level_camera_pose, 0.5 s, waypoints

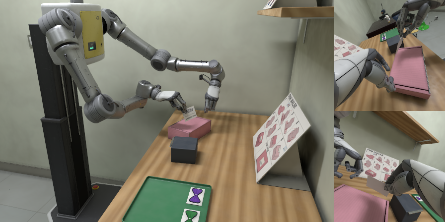R 79 461 1257, 61 78 -11, 61 -56 -56, 0, tips 18 45 134, 22 56 136, 8 54 134, -11 47 60. L 208 510 1362, -24 97 -3, 10 5 99, 10, tips 17 -32 122, 18 -69 123, 7 -47 80, -11 -44 71. Base. Camera 1430, 0 35 94, 100 1 0
R520615564561578489561444444000t500500500i500500500m500500500r500500500 L552627590476597497510505599010t500500500i500500500m500500500r500500500 B500500500

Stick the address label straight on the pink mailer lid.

R525619572560579490558448438000t504533482i499480490m498487493r500499500 L552627591476597497510505599009
